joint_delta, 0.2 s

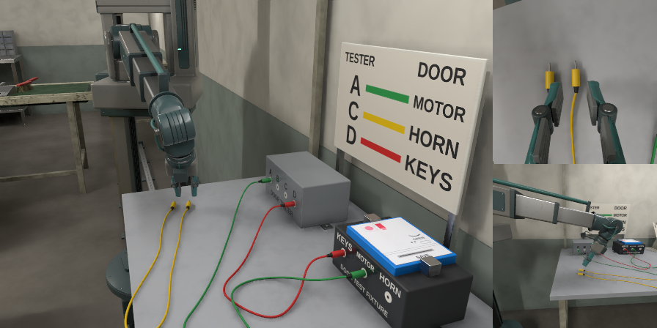R joints -23 79 126 127 10 -107 19, 580 269 62, -50 -4 -87, -8 100 0, 28. Torso joints 704. Base. Camera 1537 462 487, -94 -4 -35, -4 100 0

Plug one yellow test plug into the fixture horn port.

R497479496496503522504500 B500500500
